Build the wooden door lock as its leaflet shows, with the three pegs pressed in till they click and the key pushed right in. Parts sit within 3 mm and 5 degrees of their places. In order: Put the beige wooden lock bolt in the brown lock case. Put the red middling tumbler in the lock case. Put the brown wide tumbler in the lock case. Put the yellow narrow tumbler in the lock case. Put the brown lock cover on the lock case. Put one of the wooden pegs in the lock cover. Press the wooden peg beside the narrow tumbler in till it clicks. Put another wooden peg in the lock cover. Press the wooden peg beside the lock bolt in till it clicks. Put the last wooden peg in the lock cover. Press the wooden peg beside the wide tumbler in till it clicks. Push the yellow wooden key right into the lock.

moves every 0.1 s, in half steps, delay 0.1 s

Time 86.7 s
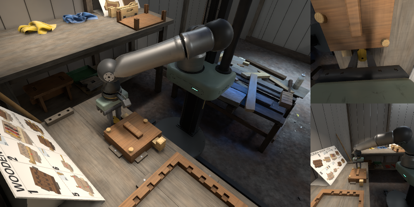C541 R470649392501600500431500428025e554564410

R500500500500500500508
hold
hold
hold
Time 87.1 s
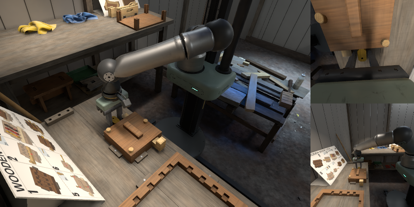C541 R470649392501600500431500428034e554564410

hold
hold
hold
R500480500
R502458501500500500537
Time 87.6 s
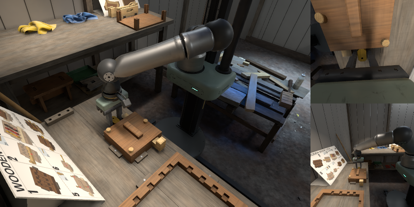C541 R470648392501600500431500428033e554563410

R505440506
R510432510
R515430516
R520432523
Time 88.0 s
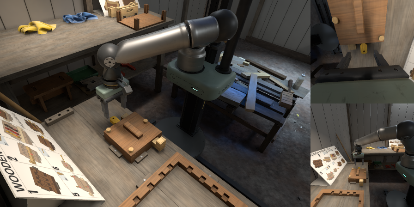C541 R472631395500600500431500428070e558555414

R522436527
R522444527
R517460520
R512474514
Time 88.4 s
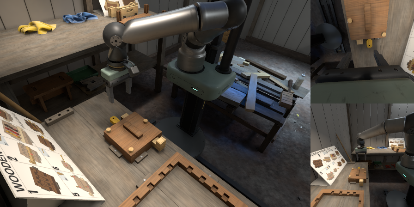C541 R477621400501600500431500428070e563548419

R505488506
R502496501
hold
hold
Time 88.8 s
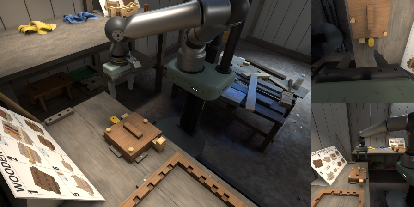C541 R477619400501600500431500428070e564547420

hold
hold
hold
hold
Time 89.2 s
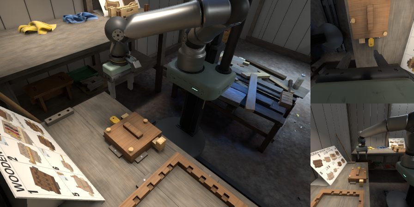C541 R477619400501600500431500428070e564547420

hold
hold
hold
hold
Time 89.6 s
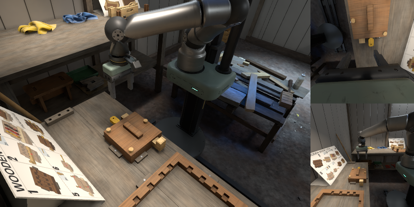C541 R477619400501600500431500428070e564547420

done
